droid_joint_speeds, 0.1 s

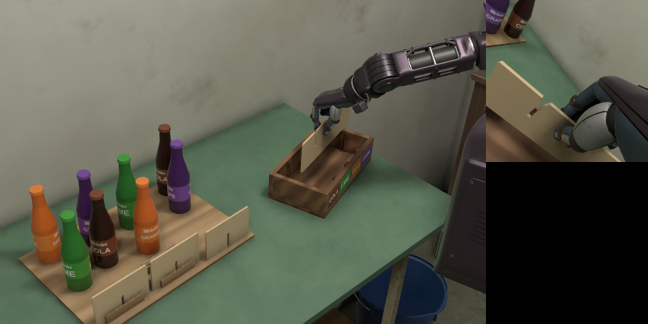R joints 101 79 -117 114 52 -43 52, 488 -327 150, 9 0 -100, 100 2 9, 0, tips 13 35 104, 20 44 105, 6 44 105, -8 32 50, -18 33 47. Torso joints 697. Base. Camera -13 789 915, 44 -69 -58, -84 -54 1

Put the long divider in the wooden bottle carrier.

[-0.20, -0.02, -0.02, -0.01, -0.36, 0.16, 0.27, 1.00, 0.000, 0.000, 0.000, 0.000, 0.000, 0.000, 0.000, 0.000, 0.000, 0.000, 0.000, 0.000, 0.000, 0.000, 0.000, 0.000, 0.000, 0.000, 0.00]
